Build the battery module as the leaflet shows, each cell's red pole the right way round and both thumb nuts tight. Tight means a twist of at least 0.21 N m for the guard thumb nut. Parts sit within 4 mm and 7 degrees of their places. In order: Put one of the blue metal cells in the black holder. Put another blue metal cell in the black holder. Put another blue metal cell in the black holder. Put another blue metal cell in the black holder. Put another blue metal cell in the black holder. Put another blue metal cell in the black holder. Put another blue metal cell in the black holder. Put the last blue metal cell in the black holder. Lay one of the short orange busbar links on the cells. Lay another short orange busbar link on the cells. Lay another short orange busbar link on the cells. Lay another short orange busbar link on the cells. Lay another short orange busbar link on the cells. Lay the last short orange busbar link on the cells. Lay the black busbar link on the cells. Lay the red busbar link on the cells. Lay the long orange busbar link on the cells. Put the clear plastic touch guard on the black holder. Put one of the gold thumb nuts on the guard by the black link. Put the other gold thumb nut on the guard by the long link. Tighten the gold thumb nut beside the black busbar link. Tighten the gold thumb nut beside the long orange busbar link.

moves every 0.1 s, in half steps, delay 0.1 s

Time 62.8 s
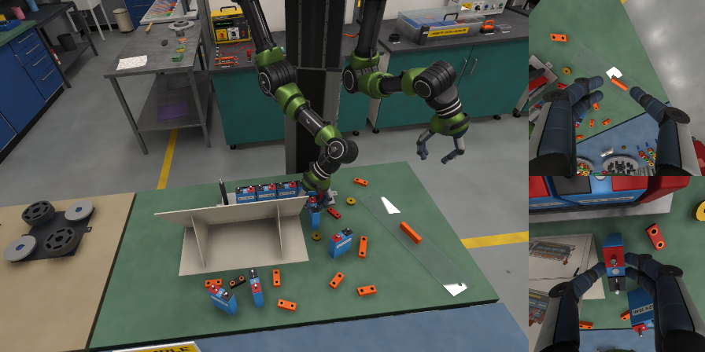C542 R527690419500600500599500512021t500480645i512518647m488518647e500608491 L616646424500600500583500444037t500527645i512473647m488473647e576622511

Rt500530485i500477490m500478490
R500496503t500528486
R500490503
R500480503500496500500m500477490
R500462503500488500500
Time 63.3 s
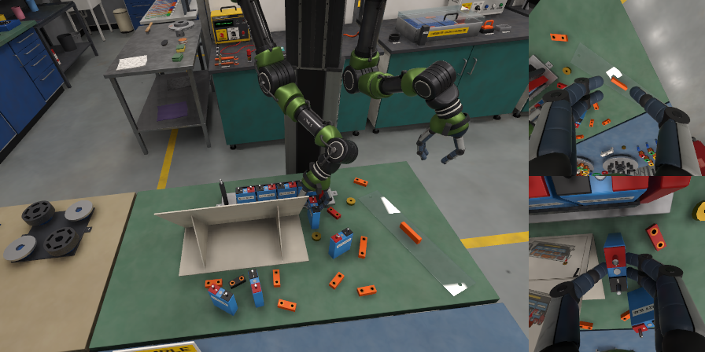C542 R527690419500600500599500512020t500481644i512518646m488518646e500609491 L616646424500600500583500444037t500527645i512473647m488473647e576622511

R498446504500478500500
R498430507500466500500
R496424508500456500500
R496420511500450500500
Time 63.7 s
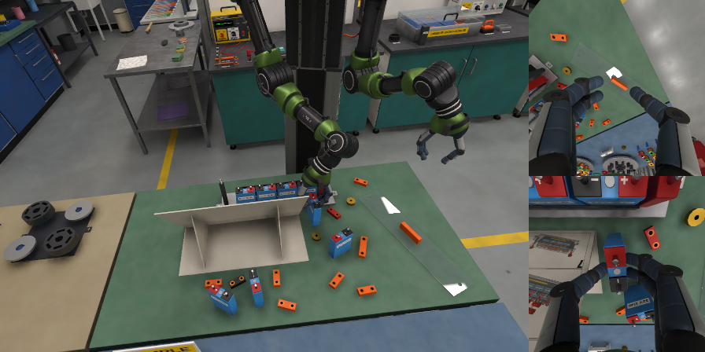C542 R528682419500600500597500524020t500481644i512518646m488518646e498612496 L616646424500600500583500444037t500527645i512473647m488473647e576622511

R497420515500446500500
R495420519500446500500
R496422524500446500500
R495424529500446500500
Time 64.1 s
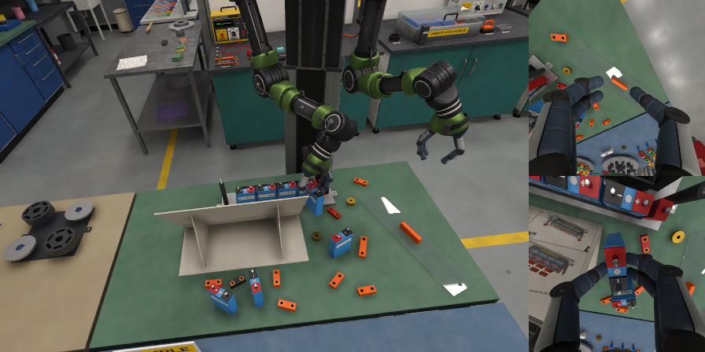C542 R527671421500600501587500550019t500481644i512518646m488518646e494615502 L616646424500600500583500444037t500527645i512473647m488473647e576622511

R493428536498446501500
R492432545500446500500
R490438551500446500500
R489446557500444500500
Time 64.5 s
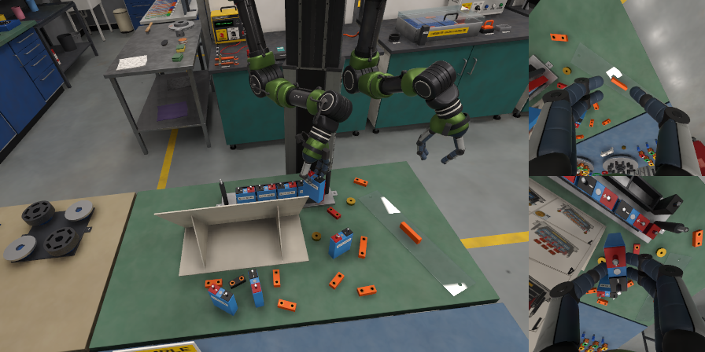C542 R526660426500600501569500572019t500481644i512518646m488518646e489619510 L616646424500600500583500444037t500527645i512473647m488473647e576622511

R488454563500444500500
R487464568500446500500
R487474574500446500500
R486486577500446500500
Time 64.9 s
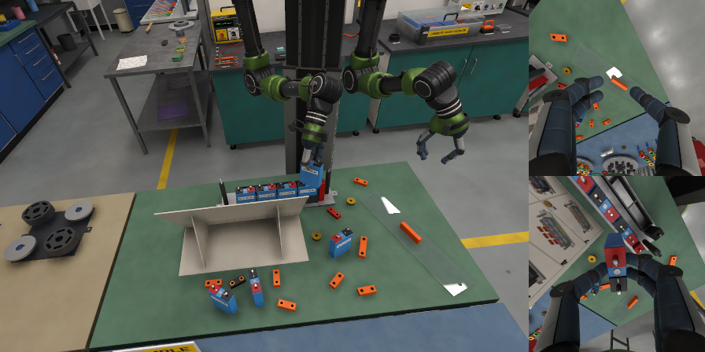C542 R525653435500600501545500589019t500481644i512518646m488518646e483621519 L616646424500600500583500444037t500527645i512473647m488473647e576622511

R485496578500446500500
R485506578499446498500
R487518574499446498500
R487532568500448497500
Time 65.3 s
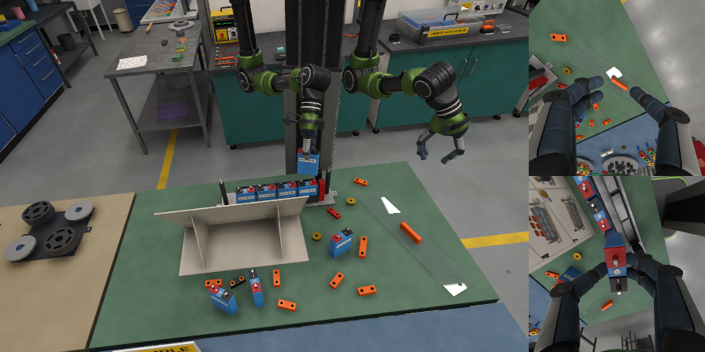C542 R523653447499600500518500598019t500481644i512518646m488518646e475623531 L616646424500600500583500444037t500527645i512473647m488473647e576622511

R489548557502454499500
R492566542502464499500
R495582527500476500500
R497584515t500527487i500476489
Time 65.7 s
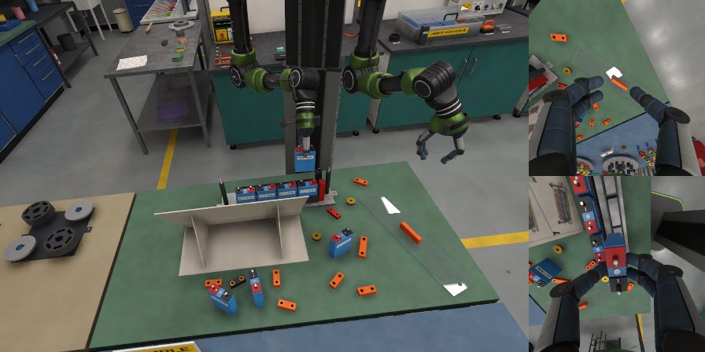C542 R522661455500600501495499600019t500481644i512518646m488518646e468622539 L616646424500600500583500444037t500527645i512473647m488473647e576622511

R497578510
R499556506
R498536504
R500518503
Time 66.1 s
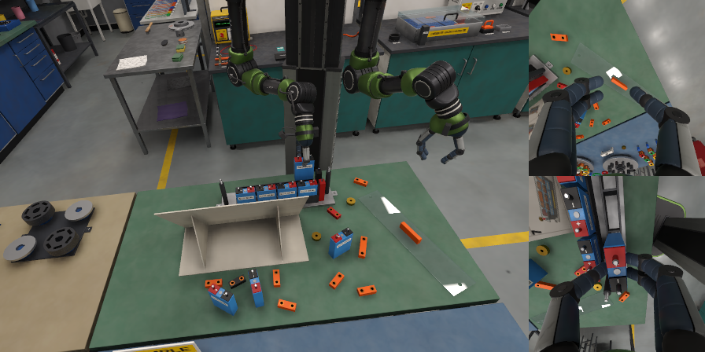C542 R521673456499600501491499600019t500481644i512518646m488518646e466622541 L616646424500600500583500444037t500527645i512473647m488473647e576622511

hold
hold
hold
hold
